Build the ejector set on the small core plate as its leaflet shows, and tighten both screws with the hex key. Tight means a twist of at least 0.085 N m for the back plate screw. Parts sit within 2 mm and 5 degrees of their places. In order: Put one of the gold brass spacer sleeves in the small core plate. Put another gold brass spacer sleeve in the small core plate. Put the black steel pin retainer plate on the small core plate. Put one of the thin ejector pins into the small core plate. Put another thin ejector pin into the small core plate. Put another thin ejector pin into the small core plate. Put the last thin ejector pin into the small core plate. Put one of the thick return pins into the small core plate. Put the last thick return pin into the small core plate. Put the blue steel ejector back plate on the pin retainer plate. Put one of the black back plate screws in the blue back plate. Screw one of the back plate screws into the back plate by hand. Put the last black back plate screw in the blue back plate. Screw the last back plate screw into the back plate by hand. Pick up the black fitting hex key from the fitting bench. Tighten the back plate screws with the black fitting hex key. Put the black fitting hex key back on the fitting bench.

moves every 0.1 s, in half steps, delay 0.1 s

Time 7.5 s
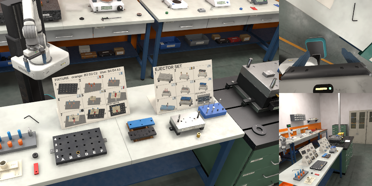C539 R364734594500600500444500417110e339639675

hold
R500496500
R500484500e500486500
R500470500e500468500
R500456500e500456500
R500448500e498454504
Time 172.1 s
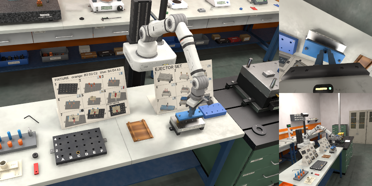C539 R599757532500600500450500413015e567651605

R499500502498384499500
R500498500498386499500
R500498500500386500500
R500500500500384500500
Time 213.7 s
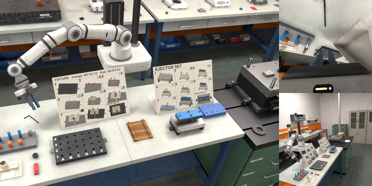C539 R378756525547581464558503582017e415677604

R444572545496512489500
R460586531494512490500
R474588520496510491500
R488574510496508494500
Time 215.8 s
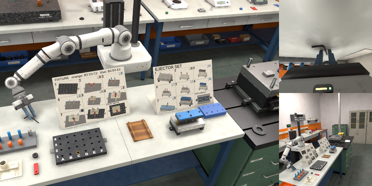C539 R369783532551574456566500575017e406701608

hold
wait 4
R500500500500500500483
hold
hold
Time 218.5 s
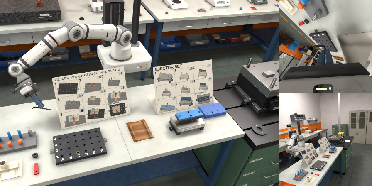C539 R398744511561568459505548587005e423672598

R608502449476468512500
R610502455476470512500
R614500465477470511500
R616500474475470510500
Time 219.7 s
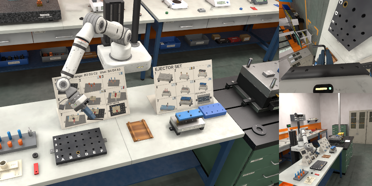C539 R470746503570563468447577535005e457651590

R615500538478474509500
R615502538478474509500
R615502538479472507500
R613502537479472507500
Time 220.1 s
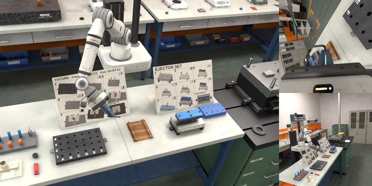C539 R493746511572563471438577512005e469644591

R614502540479474507500
R614502540479474507500
R614502540477474506500
R613502537477474506500
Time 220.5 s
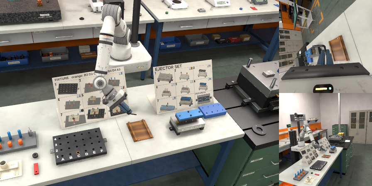C539 R517747519574562475434574488005e481639593

R615502538479474507500
R615500538479474507500
R614502540479474507500
R613502539477474506500
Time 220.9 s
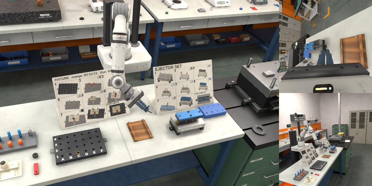C539 R540747527576562479435567464005e493637595

R615500538478474504500
R614502540479474505500
R614502540479474507500
R613502539477474506500
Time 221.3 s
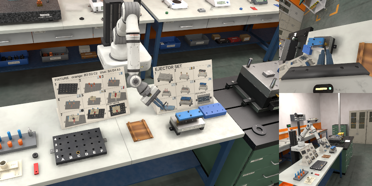C539 R563748536576562484441557443005e506636598

R613502537478474504500
R613502539478472504500
R614502540478472504500
R614502540478474504500
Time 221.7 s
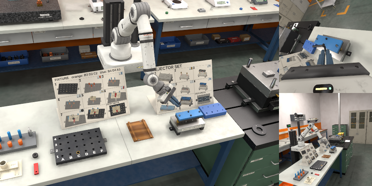C539 R587749544577563488452544424005e519638601

R614504540479474505500
R613502539478474504500
R613502539478474504500
R613502539478474504500
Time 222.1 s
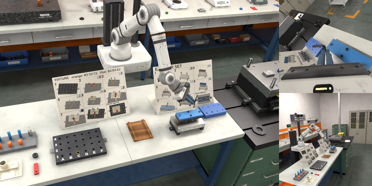C539 R610749552576564493467530410005e532641605

R613504539478474504500
R609512537478472504500
R597532533476470504500
R578554528476470504500
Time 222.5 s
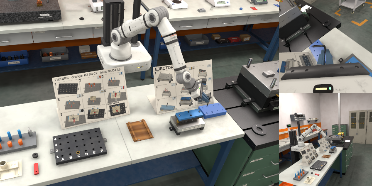C539 R633751560575566497485514402005e544648608

R547562517480476504500
R521554508486484502500
R504532502493492501500
hold
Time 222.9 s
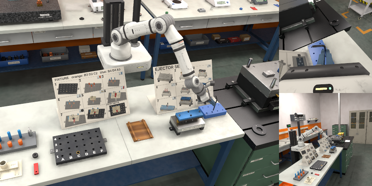C539 R641763564574567500500501400005e551657606

hold
hold
R497500501
R498504504
R497508505
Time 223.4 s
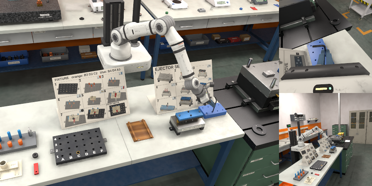C539 R641764564574567500500501400005e551657606

R497510505
R499512502
R500512500
R500512500
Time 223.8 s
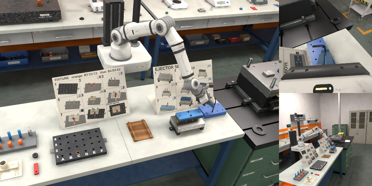C539 R641766564574567500500501400005e551658606

R499510502
R499510502
R499510502
R500512500
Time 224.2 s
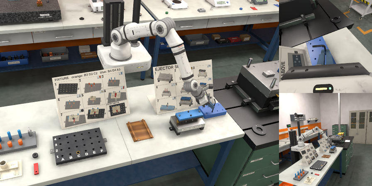C539 R641768565574567500500501400005e552660605

R500512500
R500512500
R499510502
R499508502
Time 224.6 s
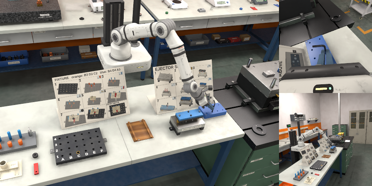C539 R641771565574567500500501400005e553661605

hold
R500500500
hold
hold
hold
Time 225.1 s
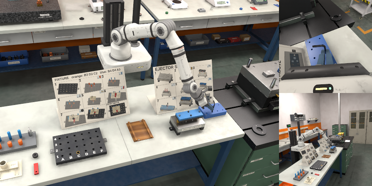C539 R641771565574567500500501400005e553662605

hold
hold
R500500500500500500514
hold
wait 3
